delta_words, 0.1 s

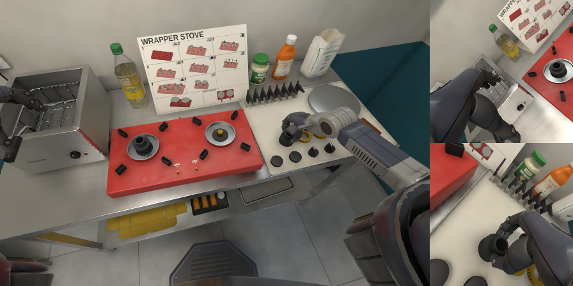R 284 618 433, 0 100 -1, -21 1 98, 36, tips 15 23 124, 23 73 125, 7 74 125, -10 40 66, -21 39 59. L -424 354 270, 0 100 0, -8 0 -100, 96, tips 15 12 123, 21 -106 124, 4 -106 125, -13 -107 122, -28 -104 102. Base. Head -7 57. Camera 666, 0 84 54, 100 0 0

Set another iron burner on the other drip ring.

R right 0 tipaway 0 open 1t500501501i500497501m500497501r500500501l500500501 L right 0 B500500500
